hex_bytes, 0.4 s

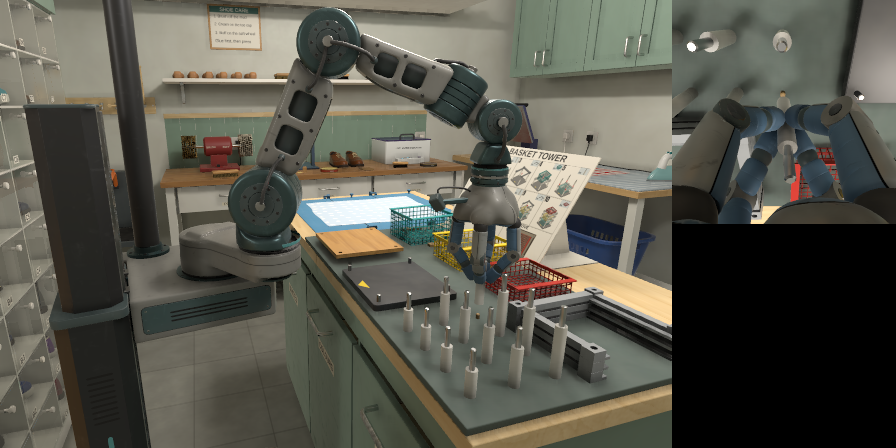R 255 290 731, 0 100 0, 46 0 89, 9, tips 0 -12 157, 14 0 157, 0 17 158, -14 0 157. Base. Camera 391, 0 26 96, 100 1 0

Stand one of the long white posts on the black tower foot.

BAA8F27397EF805800FFF800800800800800800800800800800800800800800800
